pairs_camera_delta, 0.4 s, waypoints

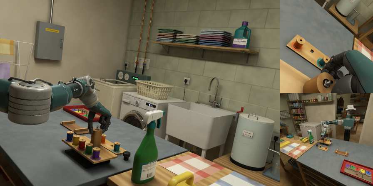R -184 161 1022, -15 98 15, 69 0 72, 37, tips 15 20 124, 24 71 125, 7 72 125, -10 43 55, -22 42 51. Base. Camera 454, 15 -98 -15

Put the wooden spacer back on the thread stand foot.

position x=-1 y=+4 z=+0 grip=+1 thumb thumb_x=+0 thumb_y=-1 thumb_z=+0 index index_x=+0 index_y=+1 index_z=+0 middle middle_x=+0 middle_y=+1 middle_z=+0 ring ring_x=+0 ring_y=+0 ring_z=+0 little little_x=+0 little_y=+0 little_z=+0 | base forward=+0 left=+0 turn_left=+0.0
